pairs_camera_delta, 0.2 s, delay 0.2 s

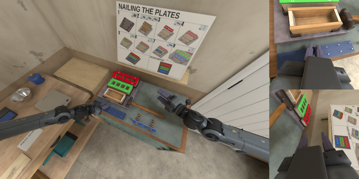R 156 33 567, -56 -52 64, -15 -69 -70, 50. L -224 125 723, 49 -5 87, 72 59 -37, 14. Base. Head 8 58. Camera 729, 0 -53 -85

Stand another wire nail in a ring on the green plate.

R: position x=+0 y=+0 z=+0 | L: grip=-11 | base forward=+0 left=+0 turn_left=+0.0
